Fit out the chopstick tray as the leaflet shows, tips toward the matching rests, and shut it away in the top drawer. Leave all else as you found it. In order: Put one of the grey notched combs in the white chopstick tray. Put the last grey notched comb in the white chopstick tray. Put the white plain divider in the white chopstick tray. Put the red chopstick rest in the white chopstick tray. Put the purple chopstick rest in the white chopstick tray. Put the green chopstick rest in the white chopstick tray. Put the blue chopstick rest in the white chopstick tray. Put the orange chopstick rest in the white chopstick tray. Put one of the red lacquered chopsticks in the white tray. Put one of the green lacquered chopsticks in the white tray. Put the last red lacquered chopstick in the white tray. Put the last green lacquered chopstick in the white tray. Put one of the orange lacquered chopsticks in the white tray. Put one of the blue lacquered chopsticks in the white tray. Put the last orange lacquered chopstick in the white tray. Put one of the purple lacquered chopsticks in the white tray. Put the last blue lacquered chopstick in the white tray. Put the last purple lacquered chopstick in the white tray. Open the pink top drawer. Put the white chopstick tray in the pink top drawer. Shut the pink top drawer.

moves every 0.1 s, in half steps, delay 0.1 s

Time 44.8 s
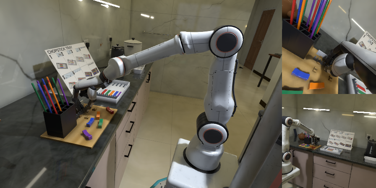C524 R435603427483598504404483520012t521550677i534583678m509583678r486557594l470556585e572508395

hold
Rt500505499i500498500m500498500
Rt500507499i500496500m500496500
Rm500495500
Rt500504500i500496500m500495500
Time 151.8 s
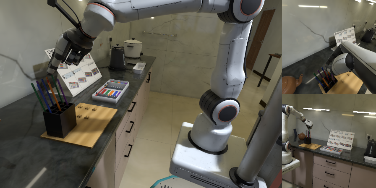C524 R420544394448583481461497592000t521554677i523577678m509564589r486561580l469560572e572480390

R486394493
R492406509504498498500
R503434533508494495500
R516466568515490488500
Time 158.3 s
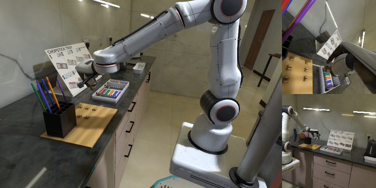C524 R441577438496587550428463559000t522551677i523583679m509562605r486557593l469556584e562482391

R497458436480536545500
R497458436482536543500
R495460435480534542500
R496458433479534543500
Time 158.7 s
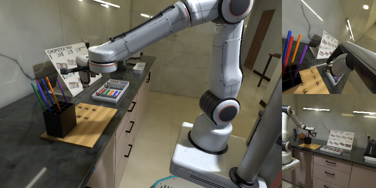C524 R439568423477589540460454580000t522551677i523582678m509562605r486557594l469556584e564482388

R497458431480534542500
R495458427480534542500
R493458424479534543500
R492456421480534545500
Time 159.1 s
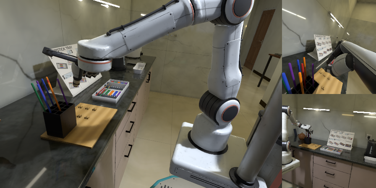C524 R437560409460585535492459591000t522551677i523582678m509562605r486557594l469556584e562483385

R493450416482534543500
R493454419483528537500
R493460431486522529500
R495474456491514518500
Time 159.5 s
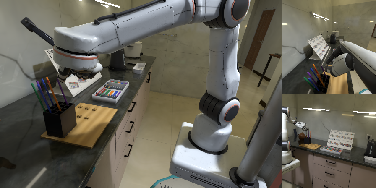C524 R434548389441573536529477593000t522551677i523582678m509562605r486557594l469556584e556485378

R498488482
hold
hold
hold
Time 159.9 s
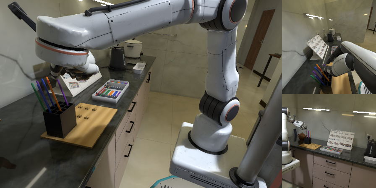C524 R433545383438569537537483591000t522551677i523582678m509562605r486557594l469556584e553486376

hold
hold
hold
R501498503
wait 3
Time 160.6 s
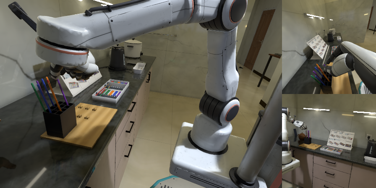C524 R433545383438569537536483592000t522551677i523582678m509562605r486557594l469556584e553486376

R477502509
R450506518
R443514522
R451516520
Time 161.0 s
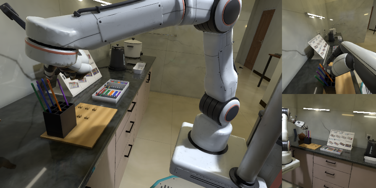C524 R426546385439570537537484592000t522551677i523582678m509562605r486557594l469556584e549488375

R472518513
R490520508
R504522505
R508520503
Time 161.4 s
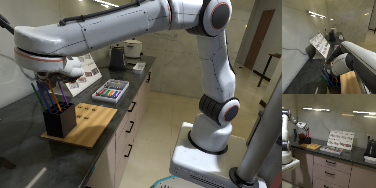C524 R420551388439570537537483591000t522551677i523582678m509562605r486557594l469556584e543491374

R506510502
hold
hold
Rt500503500i500497500
Rt500505500i501495500
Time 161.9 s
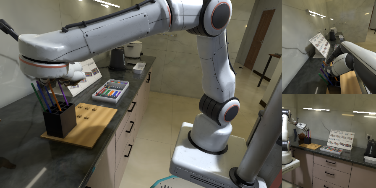C524 R421553388438569537537483592000t522551677i523582678m509562605r486557594l469556584e543491374

Rt500505500i501494500
Rt500505500i501494500
Rt500503498i500496498r500500499
R502500501t500507497i501493496m500500496r500500496l501500497
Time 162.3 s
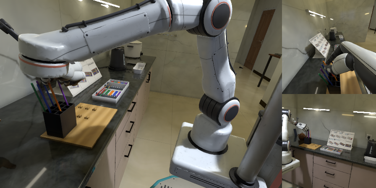C524 R421553388438569537537484592000t522554677i523578680m509562605r486557594l469556584e543491374

R502498501t500508497i501492497l501501496
R500488500m500500495r500500496
R500476500t501508498i501492498m500500495r500500496l501501496
R498466499r500500496
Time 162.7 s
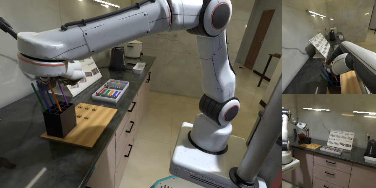C524 R421552388438569537537483592000t521555676i523578679m509562601r486557590l470556581e543491374

R497462498m500500496r500501496l501501497
R497474498m500500496r500501496l500501497
R500490500
Rm500500496r499501496l500501497
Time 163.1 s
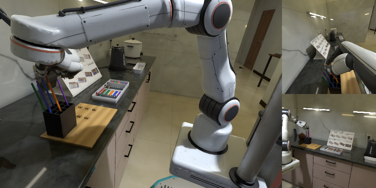C524 R420546387438570537537484592000t521555677i523577679m509562595r486558585l470558576e543491374

Rm500500496l500501497
R503500502t501507498i501493498m500501496r499501497
R505512503t501505498i501495498m500501498r500502499
R507526504i501496498m500501501r500502500l500500501
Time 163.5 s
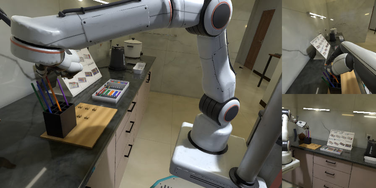C524 R420546387438569537536483592000t521555677i523577679m509563591r486559581l469559573e543491374

R508532505t501504499m500500503r500501502l501499502
R508530505t500503499i500497499r500500502
R505516503t500501500i500499500m500500499r500499500l501500500
Rt500499500i500500501r500500498l500501498
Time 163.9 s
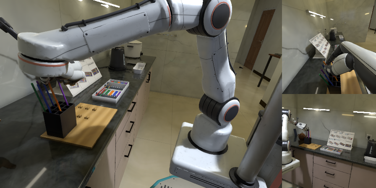C524 R421553388438569537537483592000t522554676i523578678m509563593r486560582l469558575e543491374

R504498501t500498500i500501500m500500498
Rt500498500
Rt500497500i500502499
hold
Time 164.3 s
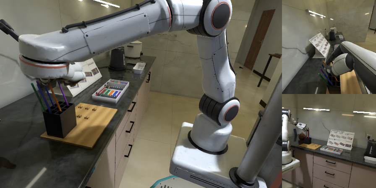C524 R421553388438569537537483592000t521552677i523579678m509564591r486560580l469559573e543491374

Rt500499500i499503500m500499502r500499502l500499502
Rm500499507r500500505l500500504
R501498503m500500506r500499505l500499505
R499498502t500503500i500497500m500499512r500498511l501497510
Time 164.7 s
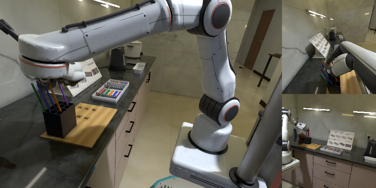C524 R421553388438569537537483592000t521551677i523582678m509562593r486559583l469558575e543491374

Rt500505500i501495500
R502498501t500505500i501495500
Rt500505500i501495500
Rt500502499i500497499m500500499r500500499l501500499
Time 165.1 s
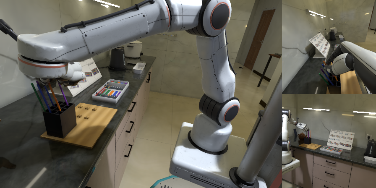C524 R420553388438569537537483592000t521554677i523579679m509561605r486557593l469555584e543491374

Rm500500497r500501497l501500498
Rm500500496l501501497
Rr500501497l500501497
hold
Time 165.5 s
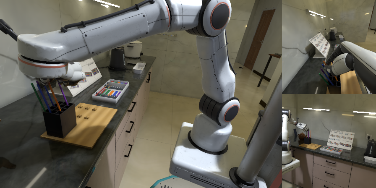C524 R420553388438569537537483592000t521553677i523578678m509561602r486558590l470556582e543491374

R503498502m500500498
hold
Rt501504499i501497499
Rt501507498i501493498m500501497r499501497l500501497
Rt501508498m500500496r499500496l501501497
R502498501499500502500i501492498m500500496r500501496l501501497
R502496501t501508498m500500496r500501496l501501497
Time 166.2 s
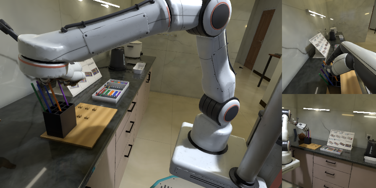C524 R420553388438569537537484592000t521554676i523578678m509562597r486558586l470557578e543491374

R502488501i501492497m500500496r500501496l500501497
R498476499m500500496r500501496l500501497
R497466498m500501496r500501497l500501497
R497462498
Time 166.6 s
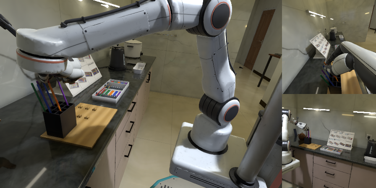C524 R420550388438569537537484592000t521554677i523577678m509562592r486559582l469559574e543491374

R498474499m500502498r499502498
hold
hold
R498468499
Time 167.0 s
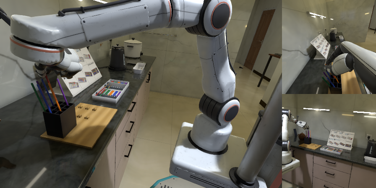C524 R419546387438569537537484592000t521554677i523577678m509564589r485561580l469560573e543491374

R492436495
R487406491
R486394493
R495404516
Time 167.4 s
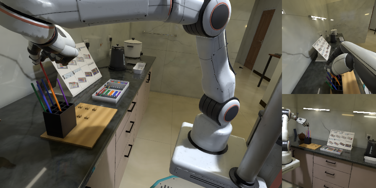C524 R417531386438569537537484592000t521554677i523577678m509564589r485561580l469560573e543491374

R506436545503500499500
R518478579505494496500
R529516598506488487500
R531546599512478474500
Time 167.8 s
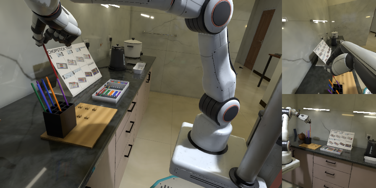C524 R417520394439570537535482592000t521554677i523577678m509564589r485561580l469560572e545489377

R529564584516470465500
R525568571519468460500
R523562567519468460500
R521560564517468459500
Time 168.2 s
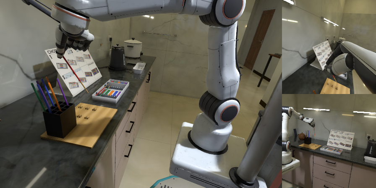C524 R424535415452581533505464593000t521554677i523577678m509565589r485561580l469560572e557484385

R520560561518468457500
R519558558517468459500
R518556557519466460500
R519556555519466460500
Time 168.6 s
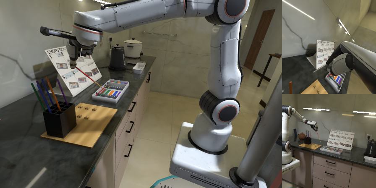C524 R428548428471589535470456585000t521554677i523577678m509565589r485561580l469560572e561482389

R517556554517466459500
R517556554517466459500
R517558554517466459500
R517558554518466462500
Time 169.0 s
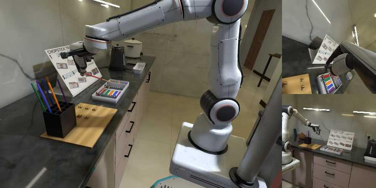C524 R432560440490590543436461567000t521554677i523577678m509565589r485561580l469560572e562482392

R519562555519466460500
R521566559519466460500
R522570562517466459500
R524572566516466460500
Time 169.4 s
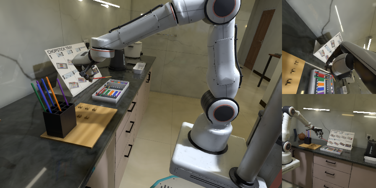C524 R437574454505584555412477543000t521554677i523577678m509565589r485561580l469560572e559483395

R526576567517468463500
R522564557513476473500
R518548543508482481500
R512524522504490491500
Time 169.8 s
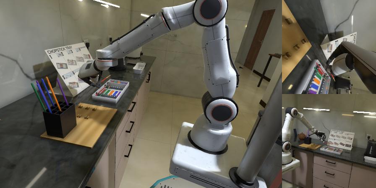C524 R441588467513575565403498522000t521554677i523577678m509565589r485561580l469560572e553485399

hold
hold
hold
hold
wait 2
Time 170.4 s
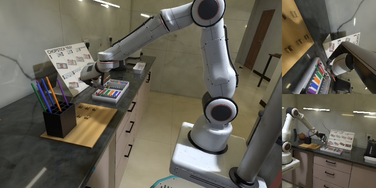C524 R442590469513574566402500519000t521554677i523577678m509565589r485561580l469560572e552486400

R501500498
hold
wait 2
R502516504489502502500
R503534507478502505500
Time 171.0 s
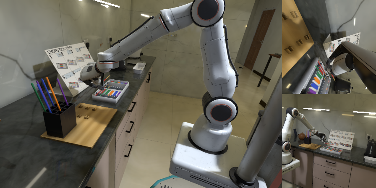C524 R442590469513574566402500519000t521554677i523577678m509565589r485561580l469560572e552486400

R503538507481502504500
R502528504489500502500
R502520501494500501500
R503516499
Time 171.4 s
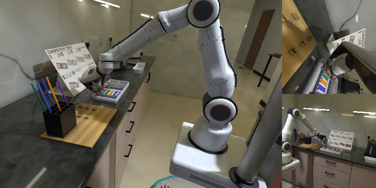C524 R442598469512582556402500521000t521554677i523577678m509565589r485561580l469560572e550487403

R503510499
hold
hold
Rt501506498i501495498
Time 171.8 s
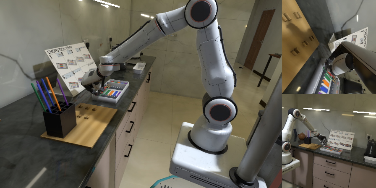C524 R442601469512582556402500521000t521554677i523577678m509565589r485561580l469560572e549487403

Rt500502499i500498499
Rt500499500i500501500
Rt500498500i500501500
Rt500498500i500502500
Rt500498500i499502500
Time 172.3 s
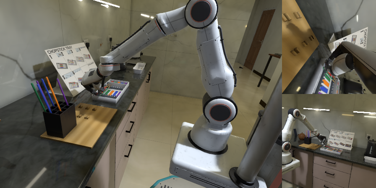C524 R442601469512582556402500521000t521553677i523579678m509565589r485561580l469560572e549487403

Rt500496500i499504500
Rt500497500i499504500m500498504r500498503l501498503
Rm500499505r501496505l501497504
Ri500502500m499498510r500497509l501497508
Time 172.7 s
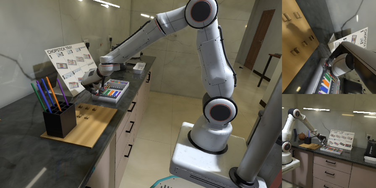C524 R442601469512582556402500521003t521549677i523582678m510564590r486560580l469559573e549487403

R503494499t500501500m499499513r500498511l501498510
R501468496t500505499i500497499m499499509r500500507l501499506
R499440487499502502500t501508498i501493498m500500499r500501499l501501499
R494418462490510508500t501507498i501493498r500500496l501501496
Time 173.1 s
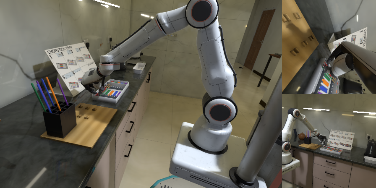C524 R442598469512582556402500521001t521550676i523583678m509562604r486557592l470555584e550487403

R488412437481516514500t500498501i499503501m500500502r500500502l500500502
R485410424475522520500t500499501i500502501m500500503r500500503l500499502
R483410420470526524500t500503499i500499499m500500497r500501498l500501498
R484410418466528523500t500498501i500502501m500500502r500500502l500500501
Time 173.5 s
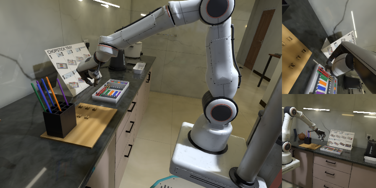C524 R439580457508589544405493531000t522553676i523580677m509562604r486557592l470556583e559483398

R485408416464530526500m500500503
R486412415463532528500m500500503r500500503
R486420415461532527500t500498500m500500501r500500501
R485428406461532527500m500500501
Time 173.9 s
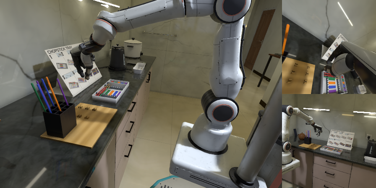C524 R435562437496598520417486554000t521552677i523582678m509562605r486557593l469556584e568481394

R483438398461532527500
R482450393464532526500
R481460390464530526500
R481474390467526524500
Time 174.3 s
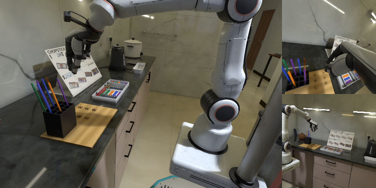C524 R430548414477597495436489576000t522551676i523582678m509562606r486557594l469556584e573480392

R482484393472522520500
R485494406478516515500
R489498433485510509500
R494500465
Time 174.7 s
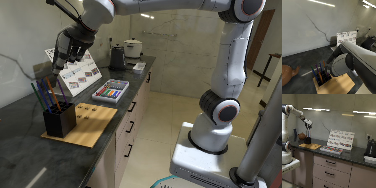C524 R425544391460590482451496587000t522551676i523582678m509562606r486557594l469556584e573480390

hold
hold
R502498504499500502500
hold
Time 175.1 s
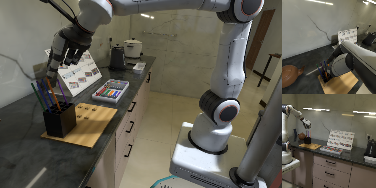C524 R424544386459589480453498588000t522551676i523582678m509562606r486557594l469556584e572480390

hold
R477504487497498505500
R454510475493498510500
R447516472492500512500
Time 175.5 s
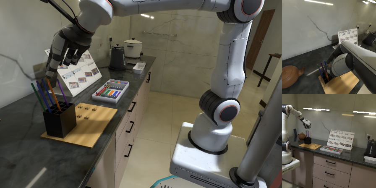C524 R422544385457588479453498588000t522551676i523582678m509562606r486557594l469556584e571480389

R452516475494500513500
R472520484
R492522495
R503522502
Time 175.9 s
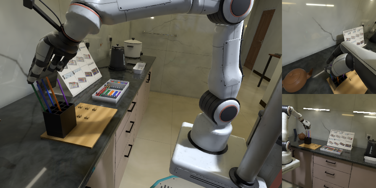C524 R412548379451584475452498588000t522551676i523582678m509562606r486557594l469556584e563482388

R507520504
R505512503
hold
hold
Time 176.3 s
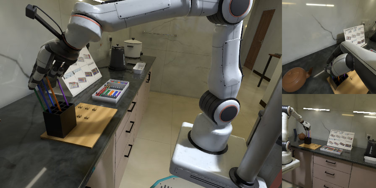C524 R412553379451583475453498588000t522551676i523582678m509562606r486557594l469556584e563482388

Rt500502500i500497500
Rt500505500i500495500
Ri500495500
Rt500504500i501494500
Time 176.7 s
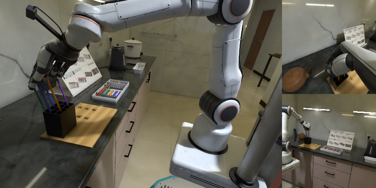C524 R412553379451583475453498588000t522553677i523580678m509562606r486557594l469556584e563482388

Rt500502499i501497499
Rt500505498i501493497m500500497r500500497l501500498
R502496501t501508497i501492496m500499495r500500496l501501496
R502488501i501493497r500500496
